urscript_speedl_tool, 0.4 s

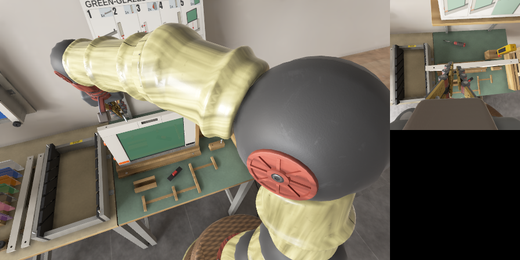R -250 466 454, -6 91 41, 96 -7 28, 8. Base. Head -19 52. Camera 870, 0 78 62, 100 0 0

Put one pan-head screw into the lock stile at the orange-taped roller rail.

speedl(in_tool([0.041, -0.160, 0.012, 0.15, -0.16, -0.03]), a=5)
rq_move(254)
set_base([0.000, 0.000, 0.000])
set_head([0.00, 0.00])
